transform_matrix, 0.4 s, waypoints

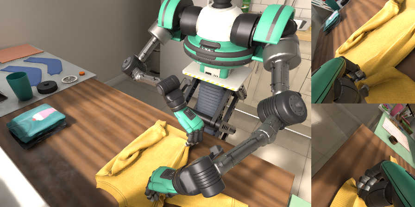R 380 105 32, 0 0 -100, 0 100 0, 0, tips 16 44 122, 23 57 126, 5 53 124, -12 49 122, -28 51 110. L 601 153 15, 0 0 -100, 0 100 0, 2, tips 16 -43 120, 21 -59 124, 4 -62 124, -12 -60 122, -28 -62 109. Base. Camera 874 333 563, -64 -51 -58, -63 78 0
right matrix: -1.000 0.000 0.002 0.380 0.000 1.000 0.001 0.105 -0.002 0.001 -1.000 0.032; gripper: 0.000; thumb: 0.016 0.044 0.122; index: 0.023 0.057 0.126; middle: 0.005 0.053 0.124; ring: -0.012 0.049 0.122; little: -0.028 0.051 0.110
left matrix: -1.000 0.001 -0.002 0.601 0.001 1.000 0.001 0.153 0.002 0.001 -1.000 0.015; gripper: 0.002; thumb: 0.016 -0.043 0.120; index: 0.021 -0.059 0.124; middle: 0.004 -0.062 0.124; ring: -0.012 -0.060 0.122; little: -0.028 -0.062 0.109
base: 0.000 0.000 0.000

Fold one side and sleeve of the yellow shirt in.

right matrix: -1.000 0.000 0.002 0.380 0.000 1.000 0.000 0.105 -0.002 0.000 -1.000 0.032; thumb: 0.019 0.068 0.110; index: 0.020 0.038 0.118; middle: 0.004 0.047 0.121; ring: -0.012 0.050 0.122; little: -0.028 0.052 0.110
left matrix: -1.000 0.001 -0.002 0.601 0.001 1.000 0.001 0.151 0.002 0.001 -1.000 0.013; gripper: 0.000; thumb: 0.019 -0.061 0.112; index: 0.020 -0.046 0.120; middle: 0.004 -0.055 0.122; ring: -0.012 -0.057 0.122; little: -0.027 -0.059 0.109
